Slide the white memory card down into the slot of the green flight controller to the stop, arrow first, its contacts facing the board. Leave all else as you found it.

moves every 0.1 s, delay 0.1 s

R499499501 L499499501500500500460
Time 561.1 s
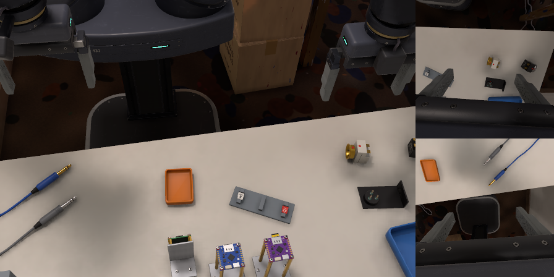C554 R440624365500600500401500489110e392537420 L562635371500600500599500511110e542542439

L495500499498501500460
L489502496496502500460
L481504492493504501500
L473506488490507501460
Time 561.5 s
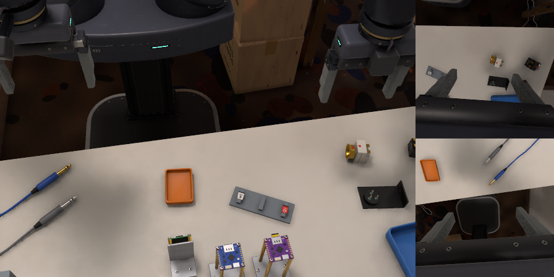C554 R440624365500600500401500489110e392537420 L558636369499600494600501508083e542541440

R500500501 L468508486487508501460
L466509485486508501463
L465509485486509502500
L467510485486509502500
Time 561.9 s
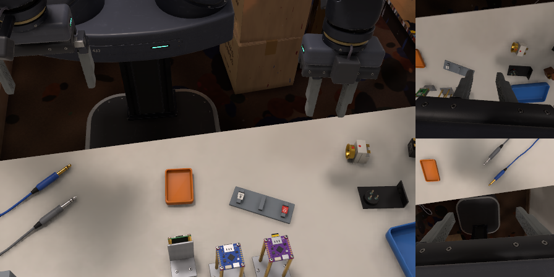C554 R440624365500600500401500489110e392537420 L544640363495597475600503495032e540540442

L468512485486508502500
L469513485486508501500
L469514484486509501500
L470515485486509502500
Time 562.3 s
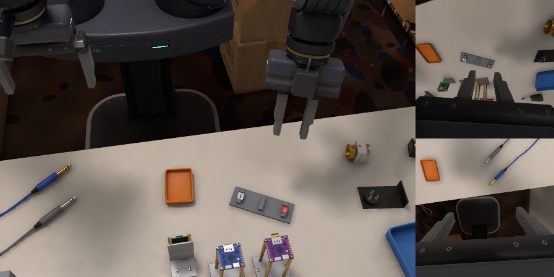C554 R440624365500600500401500489110e392537420 L530646356489590457598503481032e541541439

L470520484486508502500
L471525483486508502500
L474527484488507501500
L484526487492505501500
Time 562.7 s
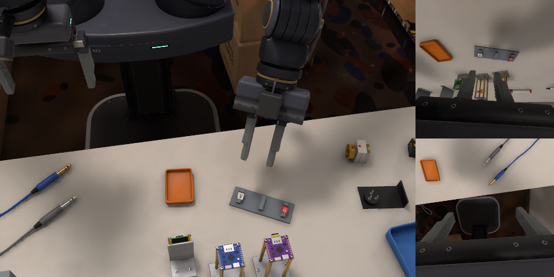C554 R440624365500600500401500489110e392537420 L518656348481579442595501470032e544548428

L489521491495503501500
L495514495
L497508498
L499504500
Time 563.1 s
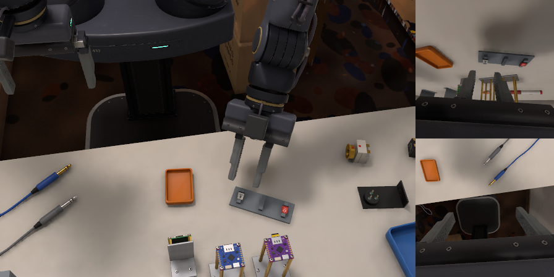C554 R440624365500600500401500489110e392537420 L515663345479577440594500467032e545553421

hold
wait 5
L499498501
hold
L500499501
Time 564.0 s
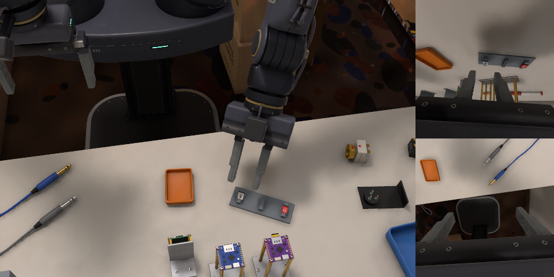C554 R440624365500600500401500489110e392537420 L515663345479577440594500467032e545553421

hold
L500500501499500500485
L499503499
L498507498
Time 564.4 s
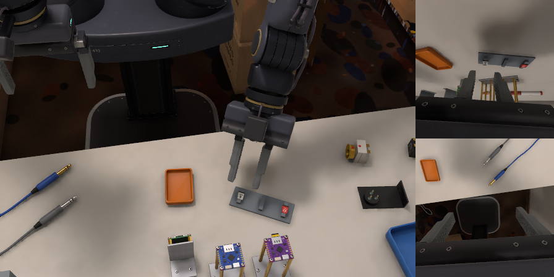C554 R440624365500600500401500489110e392537420 L515664345479576439594500467032e545554420

L498510496
L498511496
L498511498
L499509499
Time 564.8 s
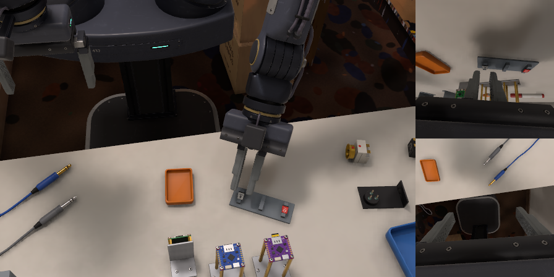C554 R440624365500600500401500489110e392537420 L514668343479576439594500467017e545557416

L500505500
L500503501
hold
hold
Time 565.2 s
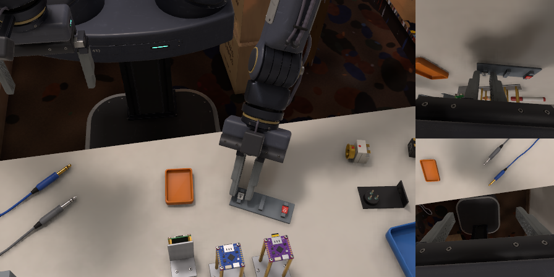C554 R440624365500600500401500489110e392537420 L514671343479576439594500467017e545559415

L500499500500501500494
hold
L499499501
hold
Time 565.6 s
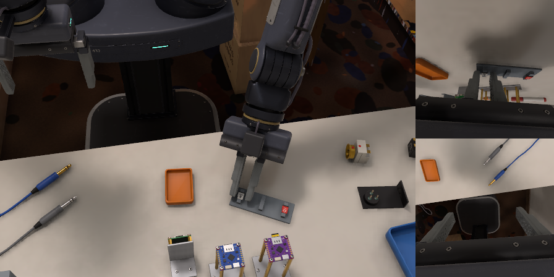C554 R440624365500600500401500489110e392537420 L514671343478576439594500466013e545559415

hold
hold
L500499501500500500497
hold
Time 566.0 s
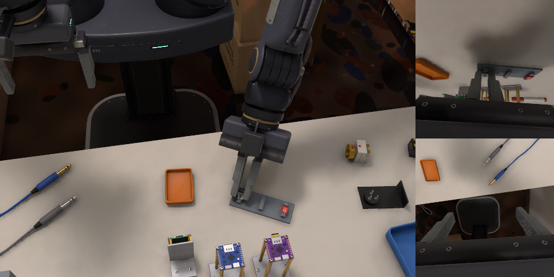C554 R440624365500600500401500489110e392537420 L514671343478576439594500466011e545559415

hold
hold
L499490501
L498479501500498500500
L495468499501492505500
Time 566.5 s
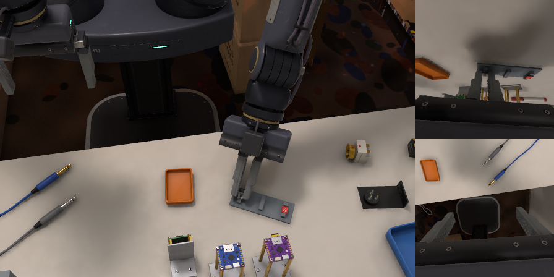C554 R440624365500600500401500489110e392537420 L514668343478576439594500467010e544556417

L491463497503484511500
L489469494504475517500
L489477493505468521500
L490485493505465523500
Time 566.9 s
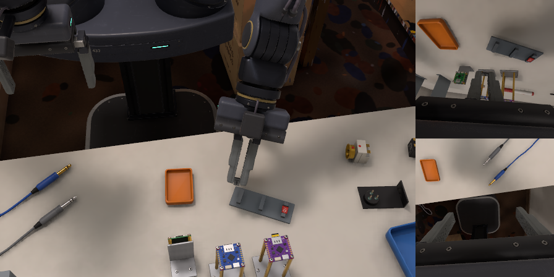C554 R440624365500600500401500489110e392537420 L510655341482576437598520495010e535547423

L490488493504465524500
L491491493503465525500
L491493494502465526500
L492494494501466525500
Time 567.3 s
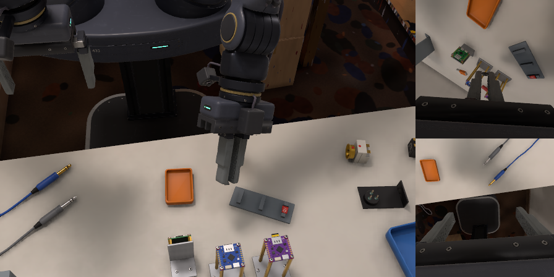C554 R440624365500600500401500489110e392537420 L506650338488574434573551545010e527544422

L491495494501466526500
L491496494500466526500
L491497494500467526500
L491497494499467526500
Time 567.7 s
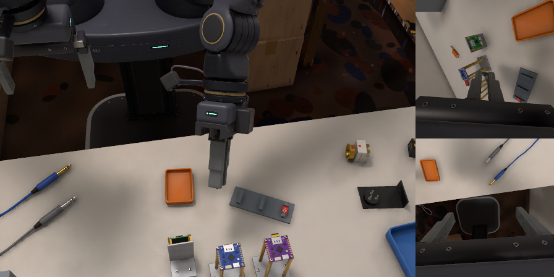C554 R440624365500600500401500489110e392537420 L502649335495572431517569570010e523544420

L491498493498467526500
L490499493497468527500
L490500493497468527500
L490500492496467528500
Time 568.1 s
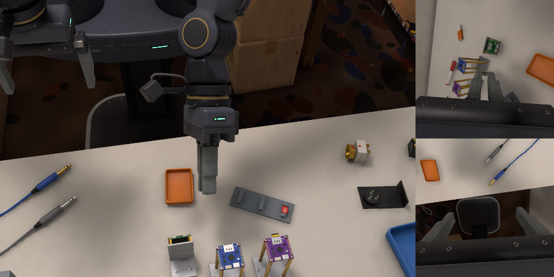C554 R440624365500600500401500489110e392537420 L498648332501569428455565562010e525548416

L490500492495468528500
L490502491495468529500
L489502490494469528500
L489504490493471527500
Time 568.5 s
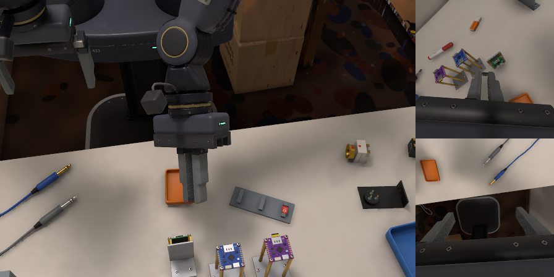C554 R440624365500600500401500489110e392537420 L494649328508567426411538525010e527554409

L489505489493473525500
L491508487495478520500
L492509487496484515500
L495510490497492509500
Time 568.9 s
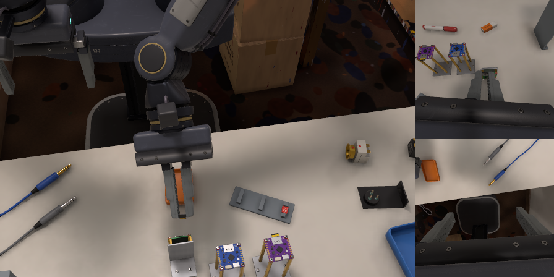C554 R440624365500600500401500489110e392537420 L490652322513564425401506488010e526562402

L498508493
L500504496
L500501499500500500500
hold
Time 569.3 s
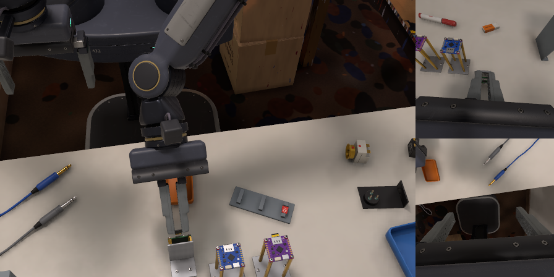C554 R440624365500600500401500489110e392537420 L489655319513564424401500483010e525564400

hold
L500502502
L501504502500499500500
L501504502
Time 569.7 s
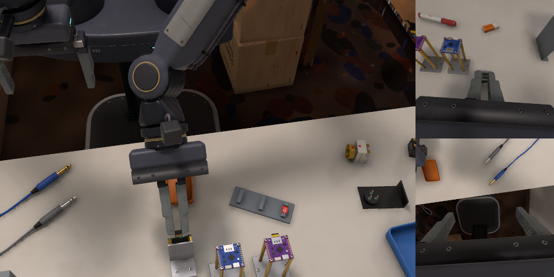C554 R440624365500600500401500489110e392537420 L489656320513564424401500483010e525565399

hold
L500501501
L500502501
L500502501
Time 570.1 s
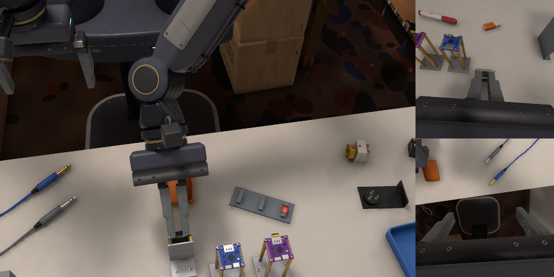C554 R440624365500600500401500489110e392537420 L489657320514564424402500482010e525566399

L500501501
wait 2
L500499501
L500496501501500500500
L501495502506500501500
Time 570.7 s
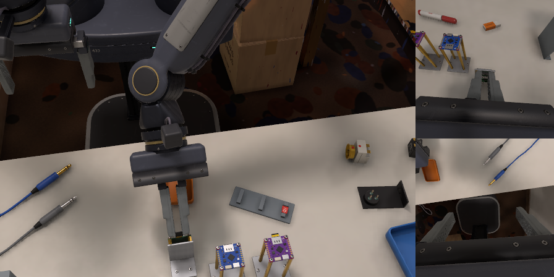C554 R440624365500600500401500489110e392537420 L489658320514564424402500482010e525565399

L500496502510501502500
L500497502511501502500
L499498501509500502500e497496502
L499499501
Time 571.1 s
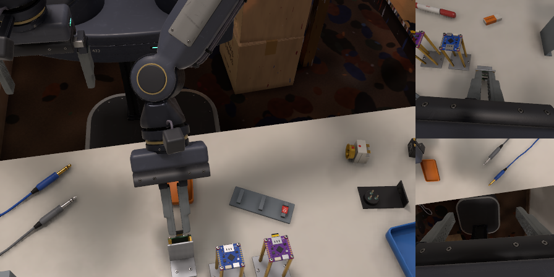C554 R440624365500600500401500489110e392537420 L489656320512574434401501483010e525563401

hold
hold
hold
hold
L500500500501501500500
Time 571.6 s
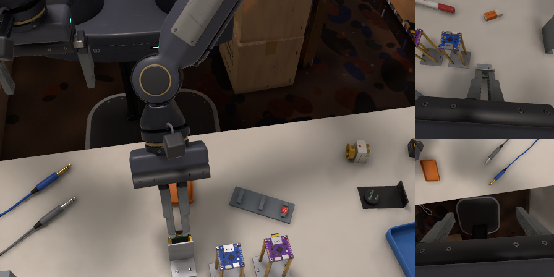C554 R440624365500600500401500489110e392537420 L489656320512575435402500483010e525562401

L500501500
hold
L500500501
L500500501
hold
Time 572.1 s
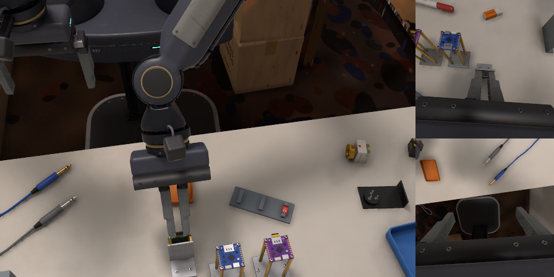C554 R440624365500600500401500489110e392537420 L489657320511576436401500484010e525563401

hold
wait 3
L500499502
hold
hold
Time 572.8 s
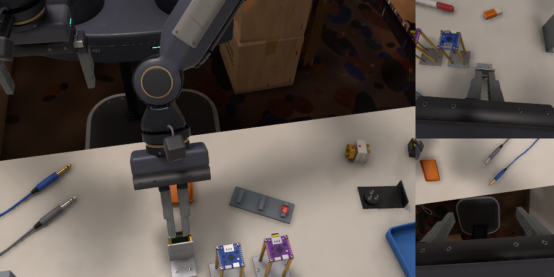C554 R440624365500600500401500489110e392537420 L489657320511576436401500484010e525563401

hold
L500500500
hold
L500501501
hold
L500501502
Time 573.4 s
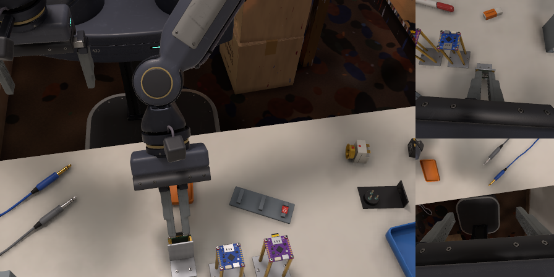C554 R440624365500600500401500489110e392537420 L489658320511576436401500484010e525563401

L500501501
hold
hold
hold
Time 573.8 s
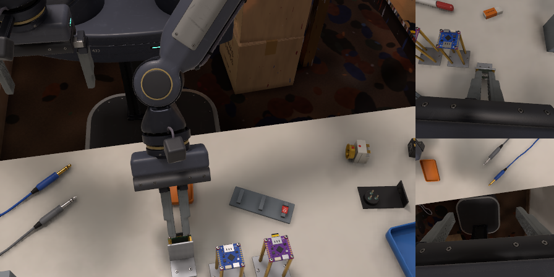C554 R440624365500600500401500489110e392537420 L489658320511576436401500484010e525563401

L500500501
L500501501
L500502501
L500502501500500500504
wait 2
